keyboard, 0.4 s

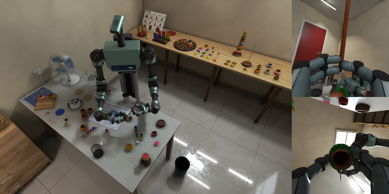R -227 1193 898, 99 -5 -15, 16 20 97, 37, tips 0 -27 145, 12 27 146, -12 28 146. L -152 1086 900, -84 -41 -36, -34 -13 93, 1, tips 0 10 129, 12 -7 131, -12 -8 130. Base. Camera 1377, -3 72 69, 100 3 0

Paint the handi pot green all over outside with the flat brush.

R> d1 r1 k15 e1 j2 x15 L> d14 f40 s28 i3 q2 l11 x1
